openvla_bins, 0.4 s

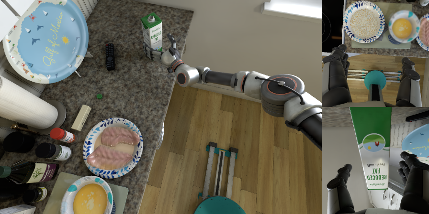R -15 -308 754, -55 -77 32, -84 52 -19, 116, tips 0 -68 145, 23 66 147, 0 66 147, -23 66 147. L -141 472 320, -40 23 89, 26 -90 35, 126, tips 0 76 145, 23 -74 147, 0 -74 147, -23 -74 147. Camera 712, -2 -37 -93

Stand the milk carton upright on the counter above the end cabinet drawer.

159 167 97 128 128 128 235 128 128 128 128 128 128 128 128 128 128 128 128 128 128 128 128 128 128 255 128 128 128 128 128 128 128 128 128 128 128 128
